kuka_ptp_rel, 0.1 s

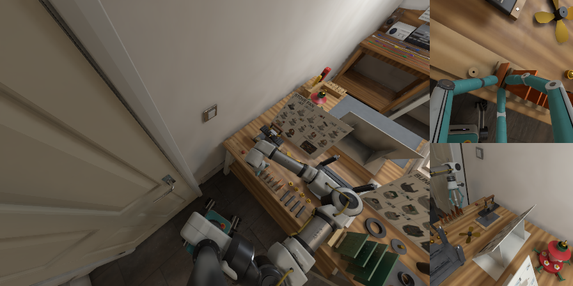R joints 101 25 -98 108 -107 95 13, 516 -61 73, 30 -25 -92, -37 -92 13, 15, tips 0 -14 200, 12 7 199, -12 7 199. Torso joints 289. Base. Camera 107 30 995, 39 26 -88, 54 -84 0

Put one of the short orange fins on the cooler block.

PTP_REL {A1 -0.10, A2 -0.09, A3 -0.02, A4 -0.08, A5 -0.09, A6 -0.03, A7 0.04}
GRIP(15.5)
